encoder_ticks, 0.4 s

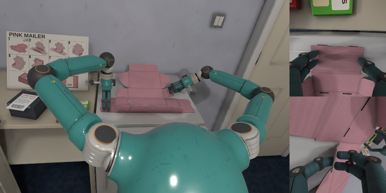R joints 107 77 -72 88 -43 54 81, 606 -135 37, 12 77 -63, -54 58 61, 0, tips 0 -15 129, 12 6 130, -12 0 128. L joints 130 75 -89 100 -74 86 50, 532 222 18, -1 0 -100, 100 -4 -1, 92, tips 0 54 145, 12 -53 146, -12 -55 147. Torso joints 322. Base. Camera -311 214 627, 81 -18 -55, -15 -98 11
3267,2922,1226,3052,1564,2666,2975,0,0,-15,129,12,6,130,-12,0,128,3523,2901,1035,3191,1210,3031,2620,92,0,54,145,12,-53,146,-12,-55,147,322,0,0,2048

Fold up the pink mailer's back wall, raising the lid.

3168,2926,1321,3062,1585,2665,2634,0,0,-3,122,12,-9,121,-12,-4,126,3515,2904,1031,3201,1200,3014,2632,90,0,54,146,12,-53,147,-12,-53,147,321,0,0,2048
